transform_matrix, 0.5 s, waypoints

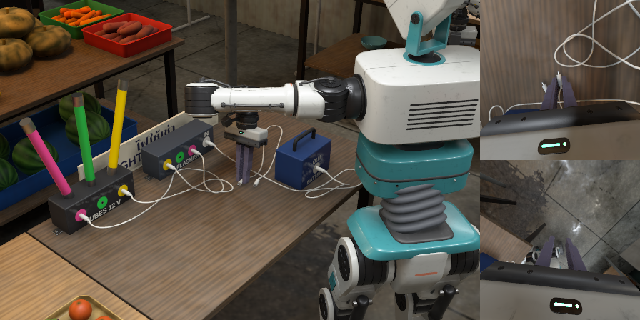R 450 -281 231, 0 0 -100, -35 -94 0, 30. L 288 413 15, -20 10 -97, 72 68 -8, 12. Base. Camera -1239 670 1068, 83 -14 -54, -16 -99 0
right matrix: 0.938 -0.347 -0.002 0.450 -0.347 -0.938 0.003 -0.281 -0.003 -0.002 -1.000 0.231; gripper: 0.030
left matrix: -0.659 0.725 -0.202 0.288 0.723 0.684 0.095 0.413 0.207 -0.083 -0.975 0.015; gripper: 0.012
base: 0.000 0.000 0.000

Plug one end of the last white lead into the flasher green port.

right matrix: 0.938 -0.347 -0.002 0.451 -0.347 -0.938 0.003 -0.281 -0.003 -0.002 -1.000 0.232
left matrix: -0.645 0.736 -0.205 0.288 0.736 0.671 0.095 0.415 0.208 -0.089 -0.974 0.038; gripper: 0.000
